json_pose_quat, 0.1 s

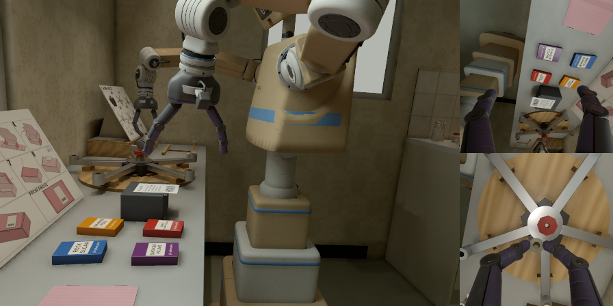R 499 -275 947, -5 18 -98, 97 25 -1, 17, tips 0 -17 146, 0 17 146. L 289 393 1018, 9 -30 -95, 96 28 0, 126, tips 0 75 146, 0 -74 147. Base. Camera 254 981 1125, -8 -98 -19, -100 7 6
{"right": {"position": [0.499, -0.275, 0.947], "rotation": [0.075, -0.609, -0.788, -0.054], "gripper": 0.017, "thumb": [0.000, -0.017, 0.146], "index": [0.000, 0.017, 0.146]}, "left": {"position": [0.289, 0.393, 1.018], "rotation": [0.126, 0.593, 0.789, -0.094], "gripper": 0.126, "thumb": [0.000, 0.075, 0.146], "index": [0.000, -0.074, 0.147]}, "base": [0.000, 0.000, 0.000]}

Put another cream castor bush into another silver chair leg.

{"right": {"position": [0.521, -0.213, 0.947], "rotation": [0.127, -0.665, -0.727, -0.111], "gripper": 0.002, "thumb": [0.000, -0.009, 0.143], "index": [0.000, 0.005, 0.142]}, "left": {"position": [0.290, 0.393, 1.018]}}
